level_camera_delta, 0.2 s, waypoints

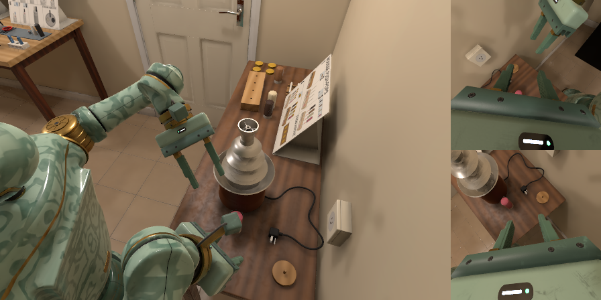R 2 493 180, 41 83 39, 70 -1 -72, 50. L -37 424 308, 45 63 -63, -89 33 -31, 50. Base. Camera 792, 0 74 67, 100 0 0

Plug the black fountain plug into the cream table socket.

R528546524501489499500 L505529517512517483500 B500500500
